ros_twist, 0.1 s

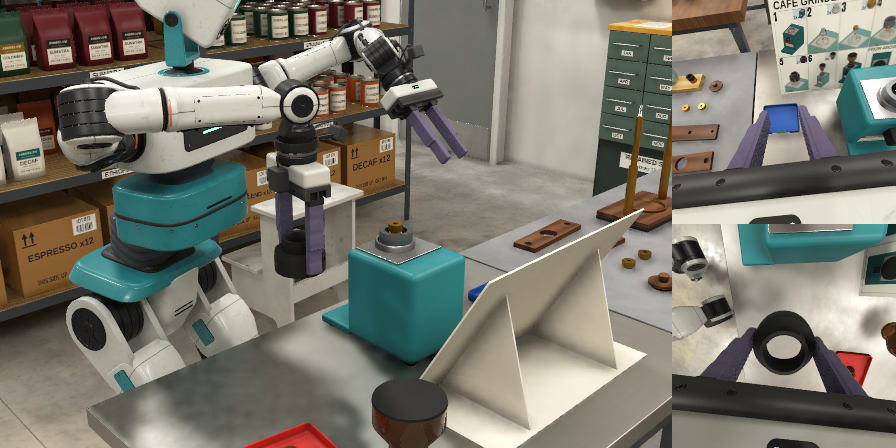R 468 -214 206, 0 0 -100, 88 -48 0, 83. L 560 210 287, 72 -19 -67, -26 -97 0, 44. Base. Camera 1128 -1237 729, -47 81 -36, 87 50 -1

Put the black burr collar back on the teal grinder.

right_twist: {linear: {x: 0.078, y: 0.154, z: 0.110}, angular: {x: 0.00, y: 0.01, z: 0.70}}
right_gripper: {position: 0.073}
left_twist: {linear: {x: 0.000, y: 0.000, z: 0.000}, angular: {x: 0.00, y: 0.00, z: 0.00}}
left_gripper: {position: 0.044}
cmd_vel: {linear: {x: 0.000, y: 0.000}, angular: {z: 0.00}}
